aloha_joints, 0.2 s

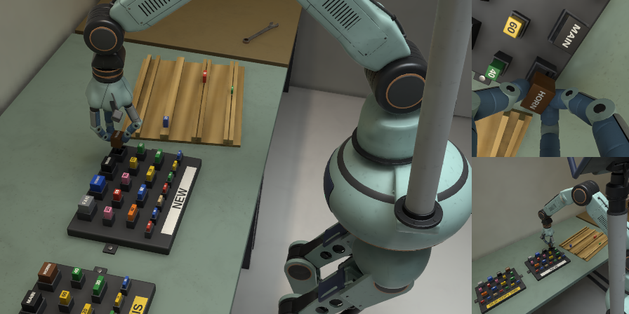R joints -14 34 85 -3 52 15, 543 132 84, 3 0 -100, 100 1 3, 11, tips 0 -29 145, 5 2 146, -5 2 146. Torso joints 273. Base. Camera 150 1034 864, 10 -75 -65, -98 -19 7
[-0.236, 0.593, 1.485, -0.047, 0.899, 0.258, 0.07, 0.000, -0.029, 0.145, 0.005, 0.002, 0.146, -0.005, 0.002, 0.146, 0.273, 0.000, 0.000, 0.000]

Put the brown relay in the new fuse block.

[-0.239, 0.611, 1.476, -0.059, 0.902, 0.273, 0.21, 0.000, 0.000, 0.130, -0.029, -0.017, 0.111, 0.030, -0.018, 0.111, 0.273, 0.000, 0.000, 0.000]
